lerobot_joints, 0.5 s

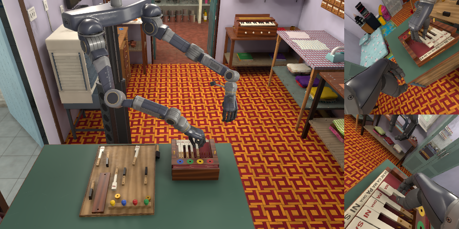R joints 10 45 -54 43 56 -38 -33, 629 -27 922, 7 3 -100, 69 72 7, 7, tips 15 36 124, 24 59 125, 6 58 126, -11 43 56, -22 42 51. L joints 23 63 -62 32 79 -62 -52, 647 199 990, -13 5 -99, -64 76 12, 20, tips 15 -29 124, 21 -64 125, 4 -64 126, -12 -65 122, -28 -67 109. Torso joints 777. Base. Camera 1282 -954 1890, -55 62 -56, 75 67 0
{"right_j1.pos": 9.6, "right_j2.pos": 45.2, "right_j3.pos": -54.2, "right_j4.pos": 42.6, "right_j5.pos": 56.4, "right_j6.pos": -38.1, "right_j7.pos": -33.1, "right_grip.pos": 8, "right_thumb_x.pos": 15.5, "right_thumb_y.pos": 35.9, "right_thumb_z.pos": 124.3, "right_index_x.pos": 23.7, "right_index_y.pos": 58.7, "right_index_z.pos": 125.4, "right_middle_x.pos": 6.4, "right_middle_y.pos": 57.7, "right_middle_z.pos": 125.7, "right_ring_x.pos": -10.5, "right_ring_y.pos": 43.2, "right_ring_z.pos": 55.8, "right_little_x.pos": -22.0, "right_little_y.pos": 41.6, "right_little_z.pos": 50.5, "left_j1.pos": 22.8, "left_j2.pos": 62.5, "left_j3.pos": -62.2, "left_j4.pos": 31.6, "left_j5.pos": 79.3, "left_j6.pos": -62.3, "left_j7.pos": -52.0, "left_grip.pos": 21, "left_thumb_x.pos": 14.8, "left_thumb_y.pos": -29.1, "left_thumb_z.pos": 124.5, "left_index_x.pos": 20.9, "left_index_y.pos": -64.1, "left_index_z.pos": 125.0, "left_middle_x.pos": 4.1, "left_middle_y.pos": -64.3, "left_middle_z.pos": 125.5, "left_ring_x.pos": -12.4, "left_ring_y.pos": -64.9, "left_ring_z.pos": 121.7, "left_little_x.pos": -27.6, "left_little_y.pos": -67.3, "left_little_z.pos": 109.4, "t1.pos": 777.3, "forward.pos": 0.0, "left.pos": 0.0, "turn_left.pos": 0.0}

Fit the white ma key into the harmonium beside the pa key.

{"right_j1.pos": 8.8, "right_j2.pos": 45.1, "right_j3.pos": -53.7, "right_j4.pos": 40.6, "right_j5.pos": 57.6, "right_j6.pos": -36.9, "right_j7.pos": -35.0, "right_grip.pos": 0, "right_thumb_x.pos": 16.3, "right_thumb_y.pos": 47.7, "right_thumb_z.pos": 120.3, "right_index_x.pos": 22.6, "right_index_y.pos": 52.9, "right_index_z.pos": 123.4, "right_middle_x.pos": 5.9, "right_middle_y.pos": 51.2, "right_middle_z.pos": 123.2, "right_ring_x.pos": -10.8, "right_ring_y.pos": 43.5, "right_ring_z.pos": 55.6, "right_little_x.pos": -21.6, "right_little_y.pos": 41.6, "right_little_z.pos": 50.5, "left_j1.pos": 22.8, "left_j2.pos": 62.6, "left_j3.pos": -62.2, "left_j4.pos": 31.5, "left_j5.pos": 79.3, "left_j6.pos": -62.4, "left_j7.pos": -52.0, "left_grip.pos": 21, "left_thumb_x.pos": 14.6, "left_thumb_y.pos": -29.7, "left_thumb_z.pos": 124.8, "left_index_x.pos": 20.9, "left_index_y.pos": -64.3, "left_index_z.pos": 125.1, "left_middle_x.pos": 4.2, "left_middle_y.pos": -65.0, "left_middle_z.pos": 124.9, "left_ring_x.pos": -12.4, "left_ring_y.pos": -64.9, "left_ring_z.pos": 121.7, "left_little_x.pos": -27.6, "left_little_y.pos": -67.4, "left_little_z.pos": 109.4, "t1.pos": 777.3, "forward.pos": 0.0, "left.pos": 0.2, "turn_left.pos": 0.0}
